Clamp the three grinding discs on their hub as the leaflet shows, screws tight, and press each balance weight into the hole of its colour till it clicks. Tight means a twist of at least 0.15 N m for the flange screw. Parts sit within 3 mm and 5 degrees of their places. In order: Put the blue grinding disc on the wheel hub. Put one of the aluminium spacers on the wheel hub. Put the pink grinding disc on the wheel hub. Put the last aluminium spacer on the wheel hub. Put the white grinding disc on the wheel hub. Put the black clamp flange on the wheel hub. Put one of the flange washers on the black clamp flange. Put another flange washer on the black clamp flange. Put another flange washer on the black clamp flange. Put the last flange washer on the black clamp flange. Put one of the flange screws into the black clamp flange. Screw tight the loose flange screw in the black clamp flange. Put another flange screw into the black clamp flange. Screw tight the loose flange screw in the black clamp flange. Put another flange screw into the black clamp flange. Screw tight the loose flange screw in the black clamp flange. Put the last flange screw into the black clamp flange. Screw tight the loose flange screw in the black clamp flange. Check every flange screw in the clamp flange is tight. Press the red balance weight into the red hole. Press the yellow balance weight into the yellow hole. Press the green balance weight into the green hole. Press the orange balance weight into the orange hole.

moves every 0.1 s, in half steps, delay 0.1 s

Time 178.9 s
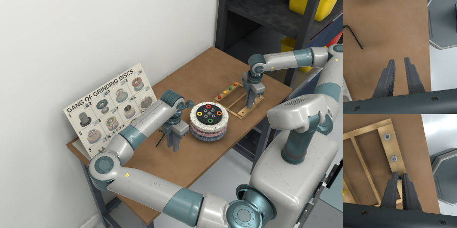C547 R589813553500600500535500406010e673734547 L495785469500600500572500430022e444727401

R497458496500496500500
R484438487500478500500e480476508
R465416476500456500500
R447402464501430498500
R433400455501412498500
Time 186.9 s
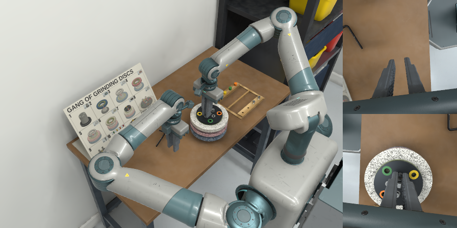C547 R532789517500600500428500569010e605691549 L495785468500600500572500430022e444727401

R501498498500500500500
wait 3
R501498498500500500510
R501498498500500500509
R501498498500492500500e497512505
R499498497502452501500e503536517
R499498497502408501500
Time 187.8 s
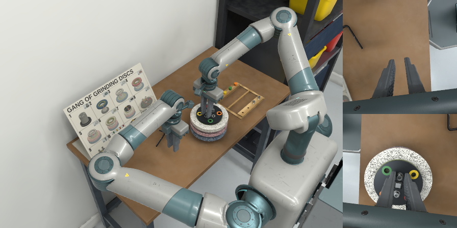C547 R532789517500600500427500569019e605692549 L495785469500600500572500430022e444727401

R501500498500376500500
R501500498500364500500
R501498498500360500500e501530512
R501498498502360501500
R501498498502360501500
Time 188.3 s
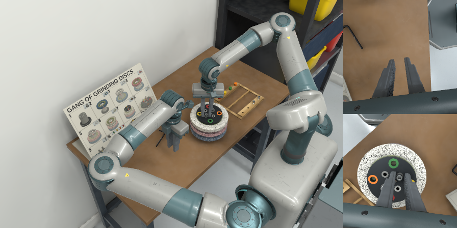C547 R532789517500600500400500491019e606700553 L495785469500600500572500430022e444727401

R502500496501360498500e495526509
R501498498501360498500
R499498497501360498500e496518507
R499498497500360500500
R500498496500360500500
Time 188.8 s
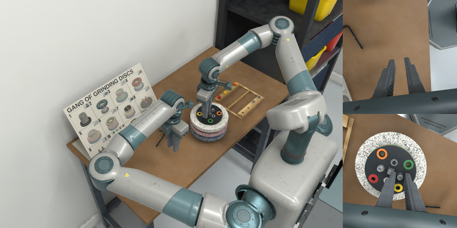C547 R532789517500600501459500409019e606705555 L495785469500600500572500430022e444727401

R501498498500360500500e497522505
R501498498500360500500
R501498498500362500500e498516504
R501498498500362500500
R502498496501360498500
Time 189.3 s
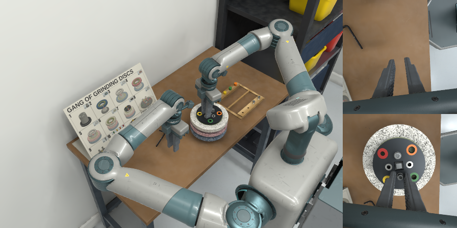C547 R532789517500600500559500419019e607709556 L495785469500600500572500430022e444727401

R502500496501360498500e496518504
R499498497502360501500
R501498498500360500500
R501498498500360500500e496514503
R501498498501360498500
